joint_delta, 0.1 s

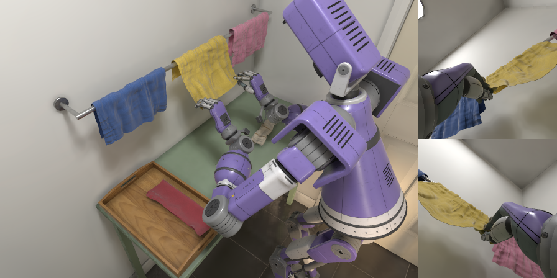R joints 30 29 -39 123 -89 -46 96, 512 -101 350, 100 2 -4, 4 0 100, 0, tips 16 40 125, 22 52 126, 4 48 126, -12 47 122. L joints 48 44 -63 125 -80 -70 98, 506 124 350, 100 3 -4, -4 0 -100, 0, tips 16 -45 125, 22 -55 127, 3 -48 126, -12 -47 122. Torso joints 483. Base. Camera -110 752 972, 50 -54 -68, -74 -67 -2

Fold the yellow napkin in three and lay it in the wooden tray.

R499501500502500500498500t501518494i498489496m501494497r500501500 L499501500502500499499500t501482494i499513495m502506497r500500500 B459500505
